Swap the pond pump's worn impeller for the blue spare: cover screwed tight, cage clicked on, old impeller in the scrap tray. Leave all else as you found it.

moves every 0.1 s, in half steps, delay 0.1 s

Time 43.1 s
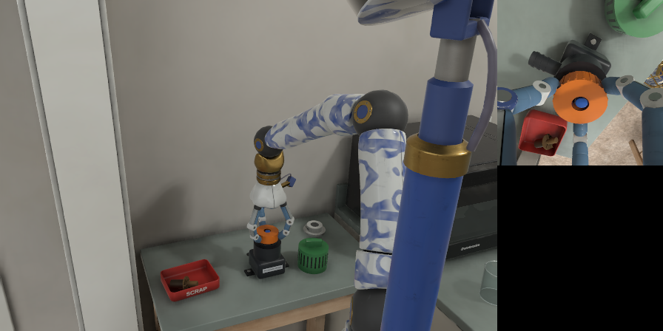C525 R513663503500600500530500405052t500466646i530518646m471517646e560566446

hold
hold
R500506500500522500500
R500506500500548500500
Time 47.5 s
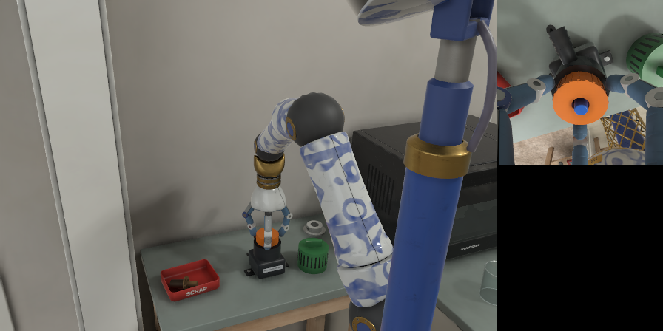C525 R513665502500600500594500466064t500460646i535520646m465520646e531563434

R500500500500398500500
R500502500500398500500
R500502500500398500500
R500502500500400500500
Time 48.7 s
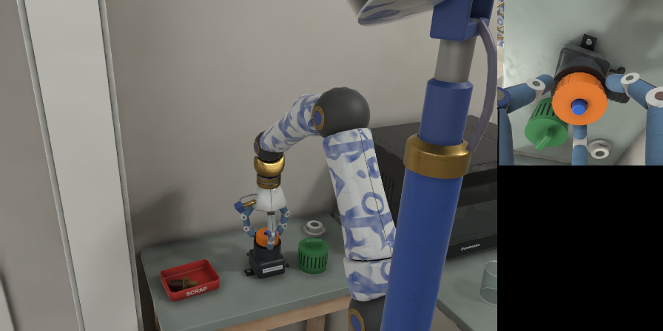C525 R513665503500600500465500594065t500459646i535520646m465520646e542562438

R500502500500400500500e524502512
R500502500498398500500
R500502500500400500500t500501500i498499500m501500500
R500502500500414500500t500504500i496498500m504498500
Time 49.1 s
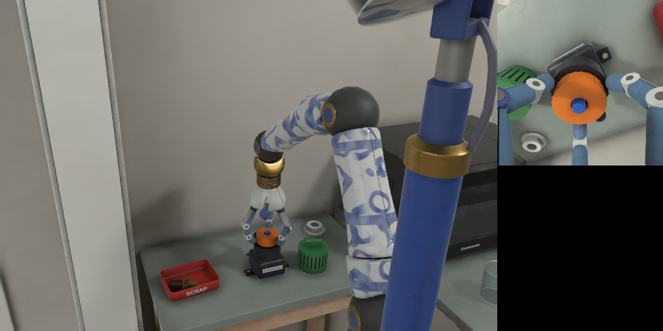C525 R513665503500600500410500544065t500460646i535520646m465520646e546563440

R500502500500432500500
R500502500500452500500t500504500i496498500
R500502500500470500500t500504500i496498500m504498500
R500502500500496500500t500504500
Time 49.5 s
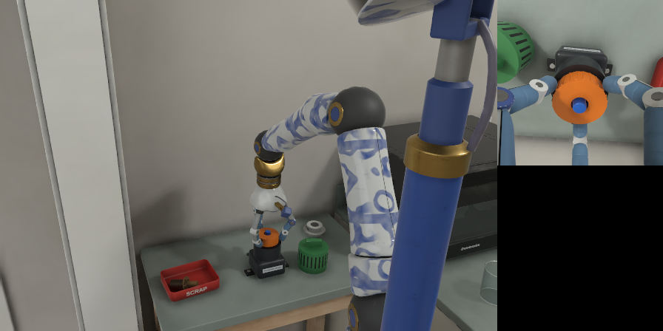C525 R513665503500600500400500500056t500464646i531518646m469518646e548563441

R500502500500524500500t500499500i500499500m499501500
R500502500500562500500t500510497i487492496m513492496
R498502500500594500500t500522492i472484487m527483488
R500502500500608500500t500532485i461479476m538477477
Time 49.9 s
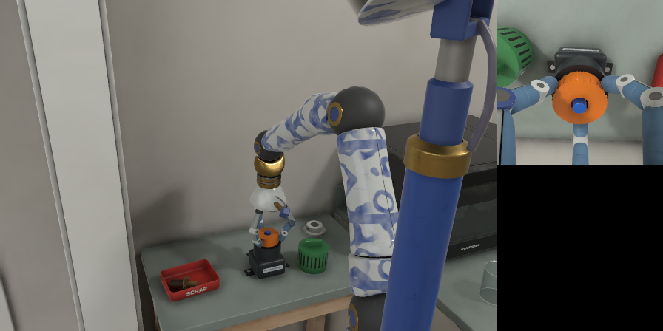C525 R513665502500600500404500528053t500466646i530516646m470517646e546563440

R500502500500610500500t500531486i462480477
R500502500500612500500i462481477
R500500500500612500500
R500500500500610500500
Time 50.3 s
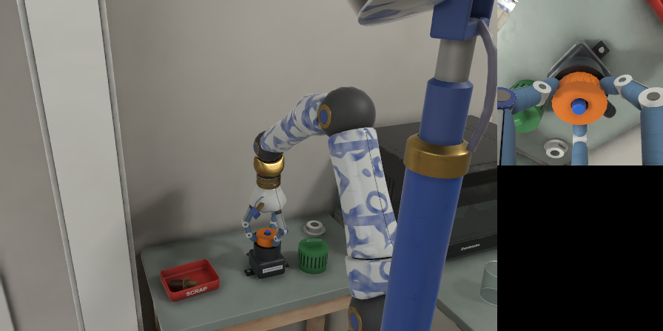C525 R513665503500600500456500590050t500467645i529516646m471516646e542562438

R500500500500610500500
R500500500500612500500
R500500500502612500500
R500500500502612500500
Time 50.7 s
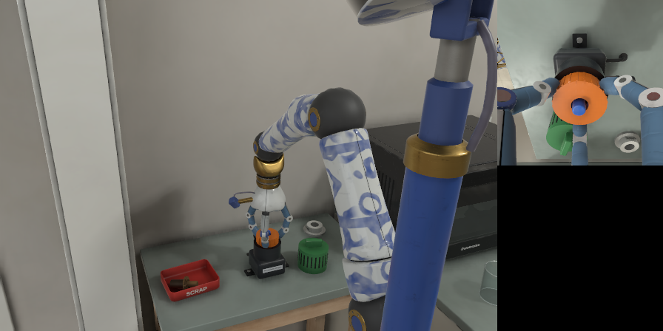C525 R513665503500600500536500593050t500467645i529516646m471516646e537562436

R500500498500612502500
R500500500500612502500
R500500500500610500500
R499500498500610500500
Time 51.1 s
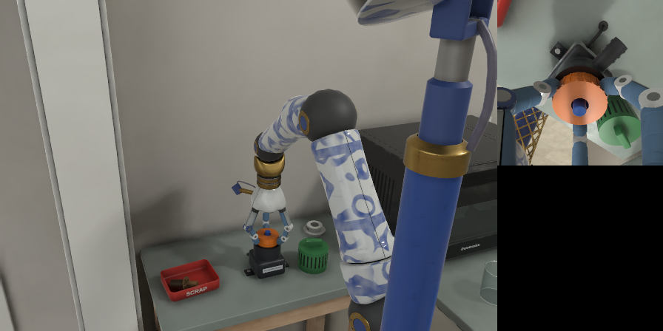C525 R513665503500600500593500536050t500467645i529516646m471517646e533563435

R499500498500610500500
R500500498502600500500e489502493
R500500500502586500500
R500500500500568500500t500529487i460483477
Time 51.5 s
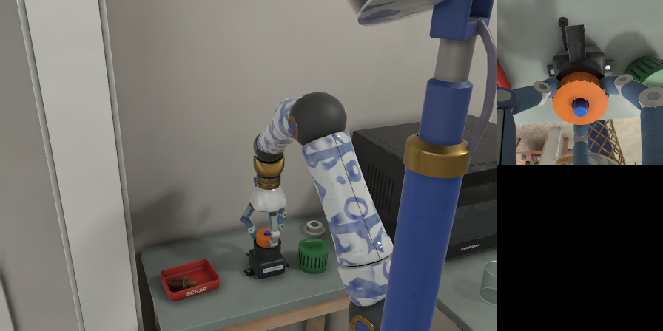C525 R513665503500600500592500461050t500467645i530515646m472518646e530564433

R498500500500554500500
R500500500502542500500i457486476m532473478
R502500500502532500500i454490476m528469479
R502500500500518500500i453491475m527467478
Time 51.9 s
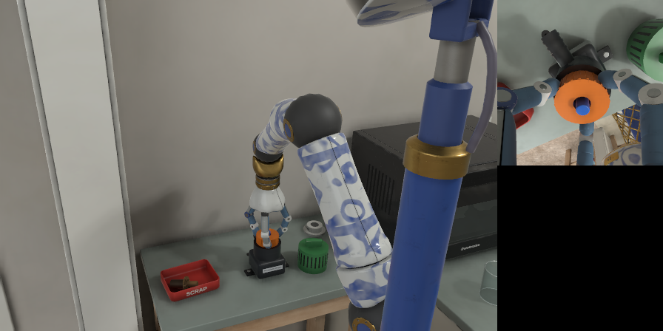C525 R513665502500600500573500432051t500467645i533510646m477524645e528564432

R500500500i454493476m526465478
hold
Ri454495476m526463477
Rt500524491i460495482m523468483
R500500500500498500500t500509497i486496496m511490496
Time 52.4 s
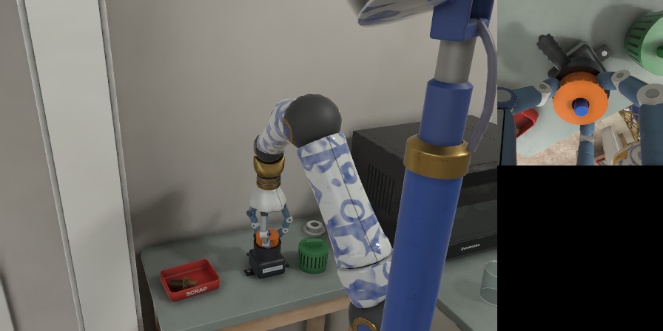C525 R513665503500600500571500429050t500467645i532510646m477524645e528564433

R500500500500492500500t500499500i500499500m500500501
R500500500500494500500t500499500i501500500m499500500
R500498500t500499500i501501500m499500500
R500480500t500499500i501501500m499500500
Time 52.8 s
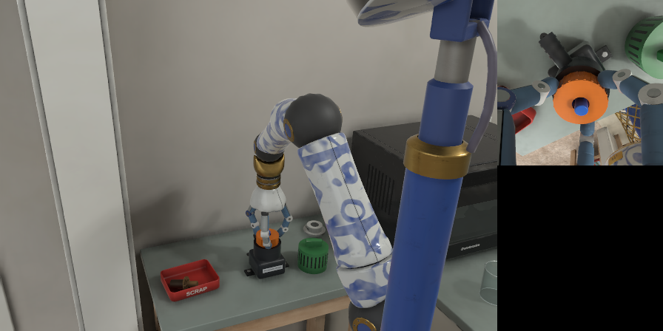C525 R513665503500600500574500433055t500465646i535510646m475526646e528564433

R502460499m499500499
R513462499509502506500t500492500i505506500m491501500
R524480502517506514500t500497500i499506500m494496500
R544494504522508520500t500493501i503508500m490498501
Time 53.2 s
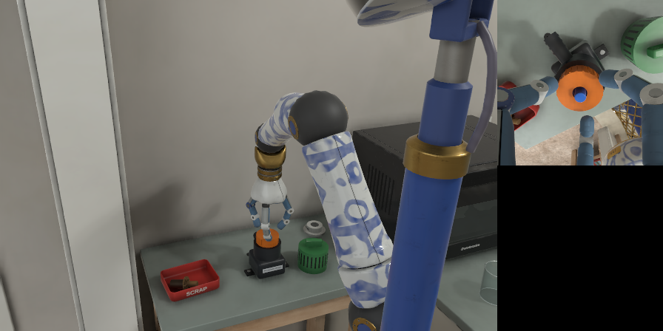C525 R514658503497600505573506432063t500461646i537514646m470525646e533559427

R558506506526508522500t500496501i500505500m495497501
R564514507527510523500t500491500i506506500m491502500
R566518507527510523500t500497500i501503500m497500500
R568522508527508525500t500494500i505504500m494503500
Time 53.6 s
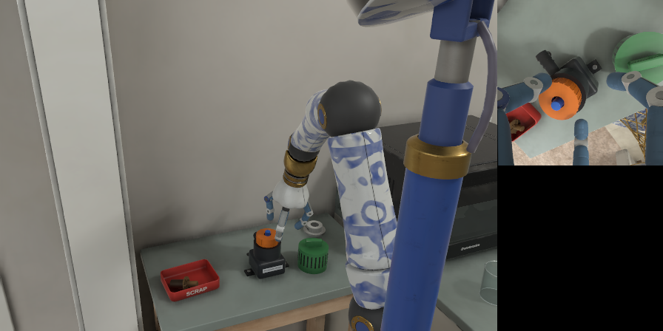C525 R526659505481595524565530430075t500453646i539521647m462523647e545555422

R568522508527508525500t500498500i502502500m497501500
R564522507527508525500t500492500i507505500m493503500
R556522505526508522500t500488500i510506500m490505500
R540516505520506519500t500488500i512507500m488506500
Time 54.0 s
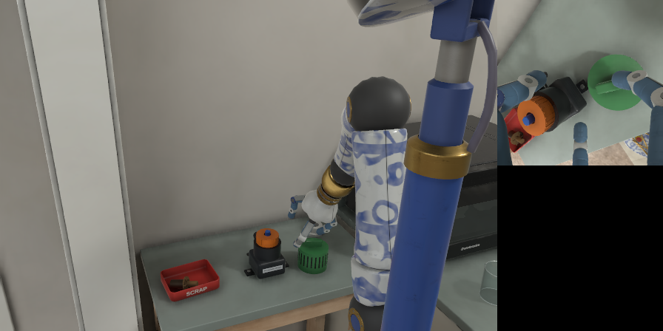C525 R539663507467584543553555435087t500447646i544525647m456525647e554554423

R522508503513504513500
R508504502509502506500
hold
hold
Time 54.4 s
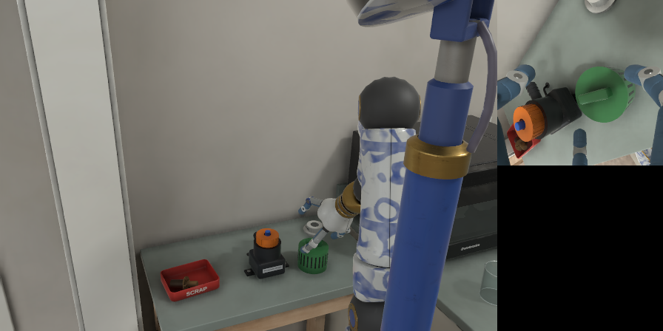C525 R544665508462576552546564439108t500438646i554531647m446531647e556555424

hold
R498522500
R498542500t500505500i498499500m502499500
R498554500i496498500m504498500
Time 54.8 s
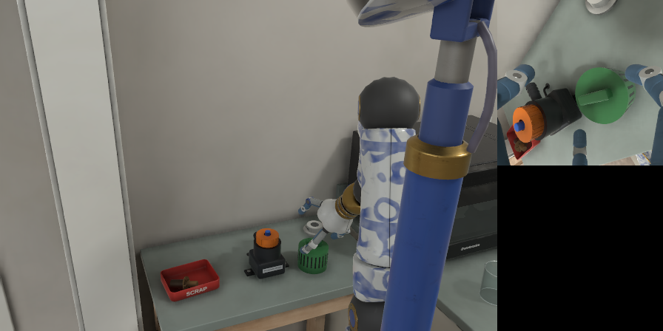C525 R543667508461576552546564439109t500438646i554531647m446531647e556556428

R500558500m504498500
R500554500t500503500i497498500m503498500
R500548500t500499500m502499500
R500536498t500502500i496497500m504498500
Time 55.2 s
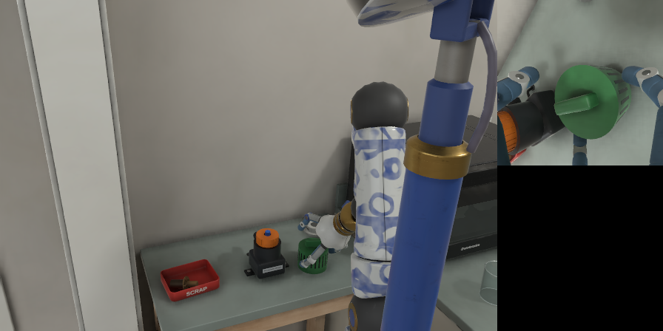C525 R543679508461576552546565439099t500443646i550529647m450529647e555561438

R502526499t500503500i496498500m504498500
R500514500t500504500i496498500m504498500
R500506500t500503500i495498500m504498500
Rt500498500i496498500m504498500
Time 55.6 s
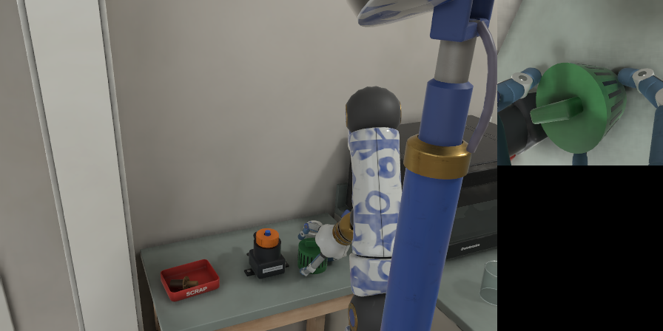C525 R543683508461576552546565439091t500445646i546527647m454526647e555563441

Ri496497500m504498500
Ri501500500m504498500
Rt500504500i496498500m504498500
R500500500t500509500i490495499m509495499
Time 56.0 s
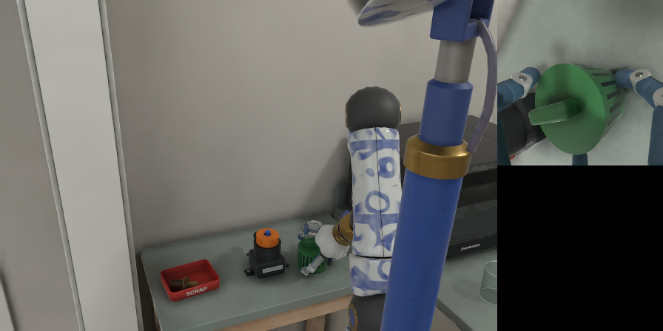C525 R543683508461576552546565439089t500443646i545525647m457525647e555563441

R500484500t500513500i484491498m514492498
R498464500500498500500t500512499m515491497
R490440498500496500500
R482424498498492500500t500510499m515492497
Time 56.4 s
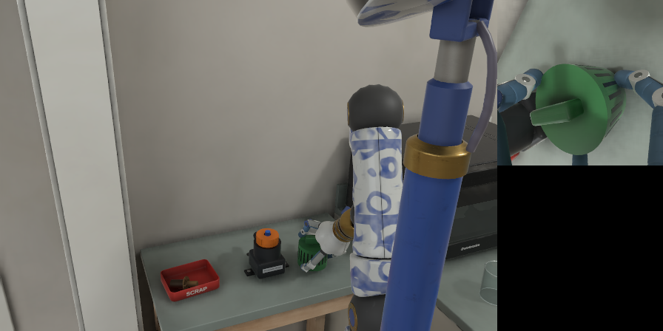C525 R543678507461576551547564439085t500447647i543525647m458524647e556559434

R468416497498490500500i485492498
R458416496500488500500
R446420493500484500500
R436426491500482500500
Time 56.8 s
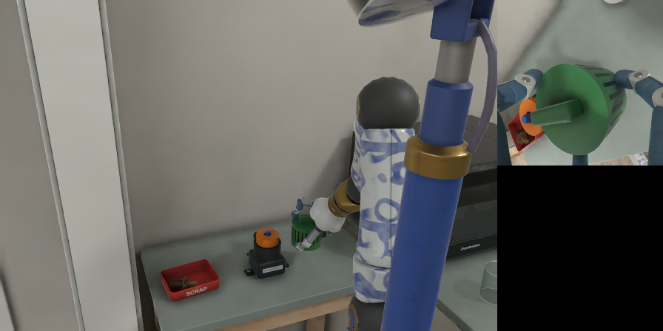C525 R535659506458577548552564443085t500447646i543525647m458524646e555553418

R429438489500482502500
R423450488500482502500
R429474489500480502500
R439498490500482502500
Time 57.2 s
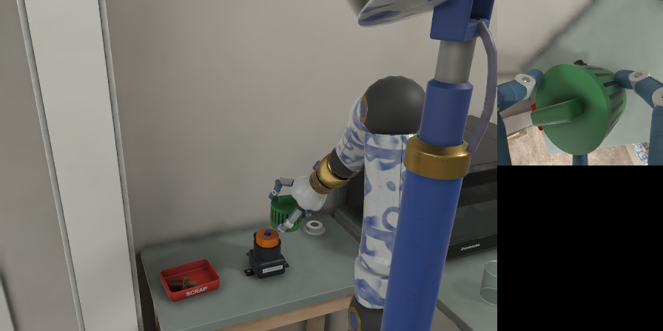C525 R520647504451577542559564451085t500447646i543525647m458524646e554551412

R462518495500486502500
R482526498
R496520499500496500500
hold
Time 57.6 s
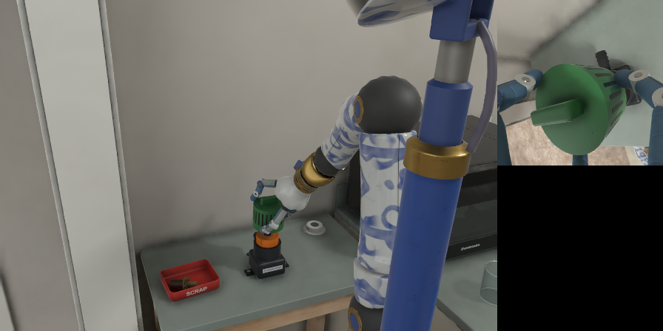C525 R512650502448577537562564455085t500447646i543525647m458524646e553552415

hold
R500502500
R500504502i484493498m515492498
R500518502500500498500
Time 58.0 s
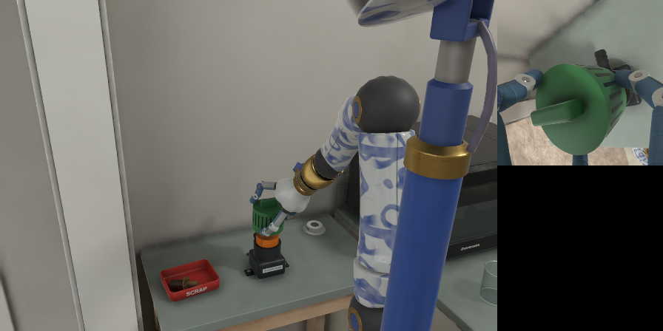C525 R512650503447577537563564456085t500447646i543525647m458524646e553552416

R498532501
R498536501499500498500
R500532500
R500532498
